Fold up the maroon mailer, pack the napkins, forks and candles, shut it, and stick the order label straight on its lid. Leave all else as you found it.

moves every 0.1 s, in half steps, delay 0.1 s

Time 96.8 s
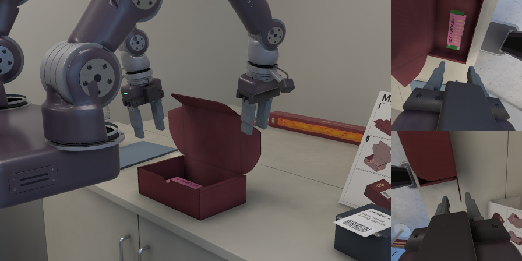C515 R535575531493597521575491565040e496473487 L467579564516599504427514434040e425464543

L480444587485500500500
L517450591482502501500
L545458591481502503500
L566478578487502499500
L579506555497502490500
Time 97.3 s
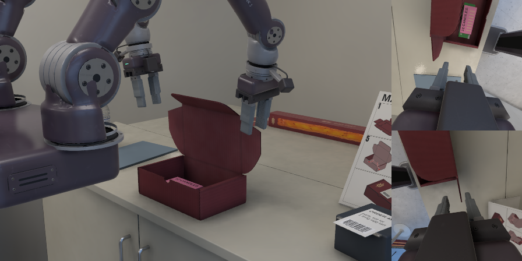C515 R535575531493597521576491565040e496473487 L473568587515598489426504433040e425468556

L564518528504500489500
L532510511505500493500
hold
hold
L498500499
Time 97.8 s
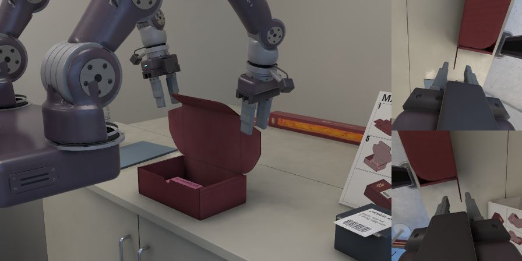C515 R534574531493597521575491565040e496472487 L482570591520598490425509434040e429472559

hold
hold
R499498497 L501500498
hold
hold
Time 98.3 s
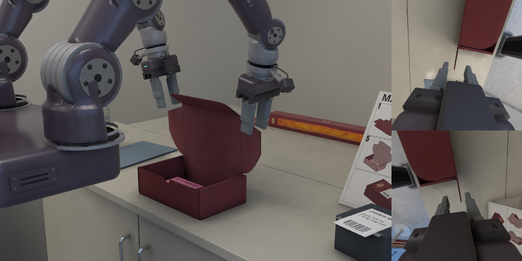C515 R535574531493597521575491565040e496472487 L482571591520598490425509434040e430472559

hold
R503514508499498504496 L507528499497500501496
R507530514496496505490 L514556497497500503490
R504536510500498500500 L513554494500500500500
R497528503504500495486 L503536493504500495486
R491514496504500495500 L495514491
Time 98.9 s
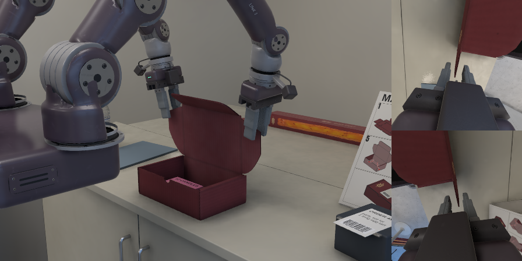C515 R536581533491597520575493566018e499477490 L485580590519598489425508434017e434478562

R491502494501500496484 L492500493501500496484
hold
R500498500 L500500500500500500500
hold
R500498500502504501500 L498498499500496500500
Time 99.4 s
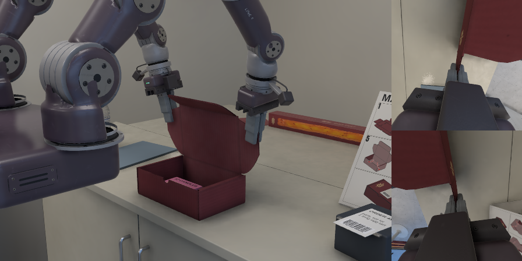C515 R535582533493597522574491566007e499477490 L484581590521597491425510434006e434478562

R492500493504522501500 L492500493497476497500
R482500486507546505500 L485500483494454493500
R469500486512574509500 L483502472491428490500
R464502488517594511500 L484502465489408485500
R459502494520600510500 L490502460490398483500
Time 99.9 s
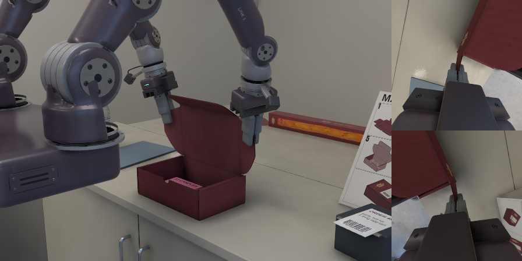C515 R531582531500596529595491530007e494472486 L482582586529596497458510410007e430473557

R459500501518602509500 L495502459490396483500
R460500508517602507500 L504502458491398484500
R462500513515600506500 L509500461493400486500
R465500516513592505500 L514500465494408489500
R474500517509578506500e462506524 L517500473495422491500
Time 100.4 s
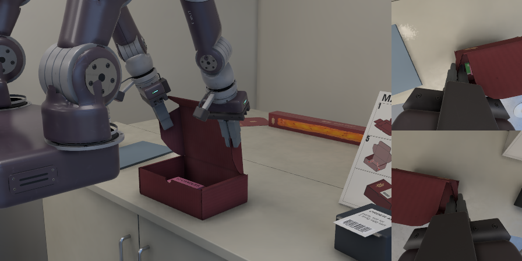C515 R521583532526591531580497440007e481470488 L482582576534591523550503414007e432470545

R486498514505544504500e481504516 L513500484495454496500e523502481
R492500503498508499519e493502508 L503502493501488503518e510504491
R503502493494462493500 L491502507508534507500e492502510
R517500483490422492512 L483500521509574510518
R530488478488400493500 L477492530507598514500
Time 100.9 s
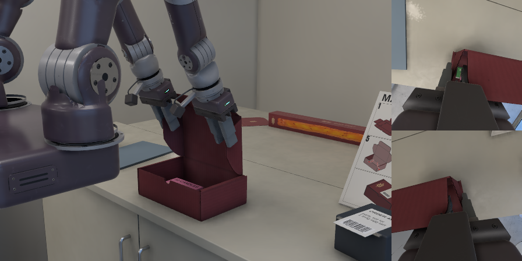C515 R520583533528591531574500433030e482470487 L483582575534591524557500418030e431470546

R532474478485396494510 L478478534507604516511
R529456475485408494500 L477456532505592515500
R525438469487424495500 L473438530506576511500
R532452474492426493500 L478452534509572506500
R542482487497420492500 L490482541508578501500
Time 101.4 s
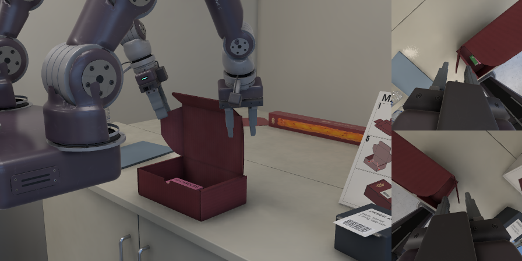C515 R529572527504594533599492510040e490465480 L478572584534594500478508403040e423465554

R551504497500418494500 L503504551507582499500
R552512504502420494500 L509512553505580498500
R529536514503448497500 L515536527503552497500
R496558522504480500500 L520560493500520496500
R466552525507496505500 L521554463494504493500
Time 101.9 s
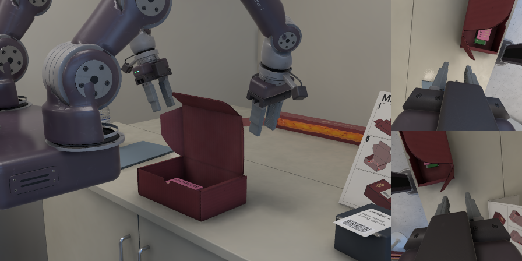C515 R539578528487594531575488565040e503476484 L480577594530594484426513434040e429476566

R455530527511500511500 L522530451488500491500
R451512532513500516500 L526512446483500489500
R451504536515498517500 L532504448481502488500
R456500540510498513500 L536500454487502490500
R465500540 L537500461493500495500
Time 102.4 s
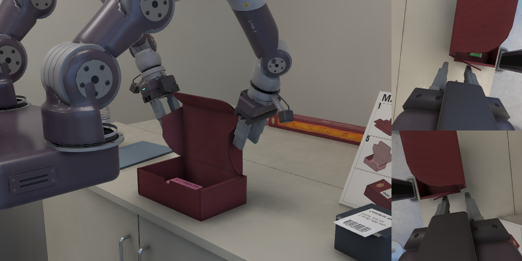C515 R528584537476589540574490566040e503480489 L487583582537589472425510434040e433480566

R479498530 L529496475
R487498523502500501480 L522496483498500499479
R499496514 L513496499
R501496509500500500461 L507498503500500500490
L506500500500500500490
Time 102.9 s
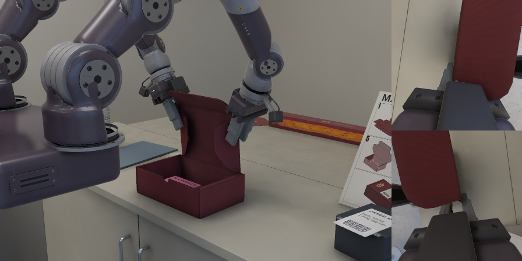C515 R525584543475588541575490566012e502481491 L493583579538588470425510434018e436481565

L503502497502498501491
L500502496504498501494
L500502496503498503495
L501502496501498503495
L501502496501496503495
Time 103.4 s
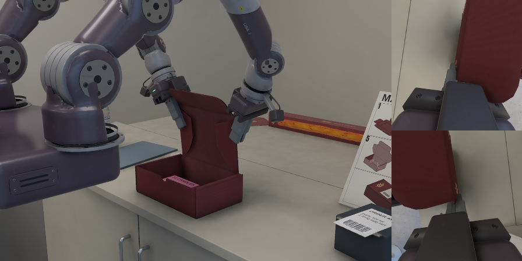C515 R526584543475588540574491566004e502481491 L493583579538587469425510435009e436482565

hold
hold
R490496503502502501537 L487498506504498501531
R486492497502504501500 L474494517504500501500
R500478474 L456480530
R521470452502502501467 L446460532501498503514
